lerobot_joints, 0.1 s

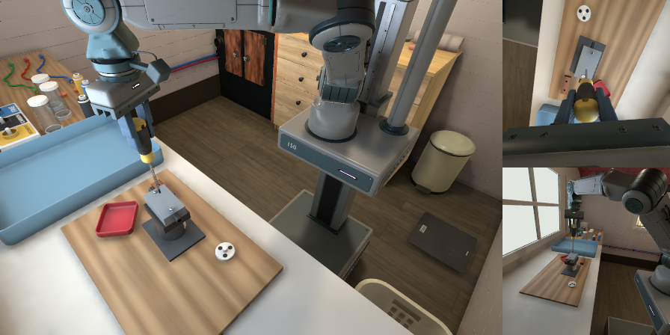R joints -27 50 -77 74 48 91 27, 616 -117 303, 0 0 -100, 94 33 0, 29. Torso joints 529. Camera 793 328 616, -54 -50 -67, -68 74 0
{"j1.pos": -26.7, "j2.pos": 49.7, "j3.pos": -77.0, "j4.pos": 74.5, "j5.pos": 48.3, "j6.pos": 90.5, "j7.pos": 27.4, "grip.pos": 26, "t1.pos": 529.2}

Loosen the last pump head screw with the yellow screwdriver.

{"j1.pos": -26.8, "j2.pos": 52.9, "j3.pos": -82.0, "j4.pos": 74.4, "j5.pos": 52.6, "j6.pos": 93.1, "j7.pos": 52.6, "grip.pos": 18, "t1.pos": 528.8}
